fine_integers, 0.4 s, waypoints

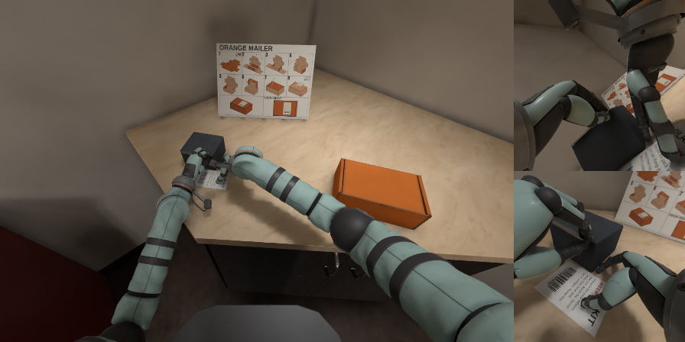R 559 130 11, -5 54 -84, 100 0 -6, 76, tips 13 8 105, 18 71 105, 3 123 91. L 577 166 77, 86 -20 -46, -45 10 -89, 0, tips 13 -33 105, 17 -44 104, 4 -46 104. Base. Head 0 45. Camera 108 1 533, 67 0 -75, 0 -100 0
55912,13033,1142,-18951,-18546,-4969,7621,1256,800,10463,1777,7068,10524,339,12294,9095,57700,16627,7652,-13968,17577,-10690,0,1330,-3336,10458,1669,-4411,10391,387,-4574,10383,0,0,0,13,7802

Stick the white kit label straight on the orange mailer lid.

55748,13227,1156,-18954,-18557,-4979,7627,1262,786,10461,1742,7035,10528,342,12231,9161,57329,16937,8384,-13959,17531,-10722,0,1670,-6682,8513,1661,-3140,9776,382,-4020,10138,-8,-9,3,9,7801
